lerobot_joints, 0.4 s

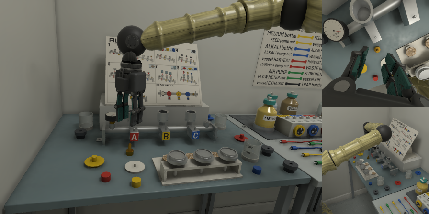R joints 107 20 67 91 105 73 -51, 780 33 131, 1 0 -100, -90 -44 -1, 44. Torso joints 614. Camera 215 298 362, 79 -54 -29, -54 -84 8
{"j1.pos": 106.7, "j2.pos": 20.5, "j3.pos": 67.0, "j4.pos": 91.2, "j5.pos": 105.5, "j6.pos": 73.2, "j7.pos": -50.9, "grip.pos": 39, "t1.pos": 614.0}

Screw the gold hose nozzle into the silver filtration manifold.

{"j1.pos": 102.9, "j2.pos": 21.5, "j3.pos": 68.5, "j4.pos": 92.7, "j5.pos": 101.4, "j6.pos": 72.8, "j7.pos": -90.2, "grip.pos": 39, "t1.pos": 614.1}
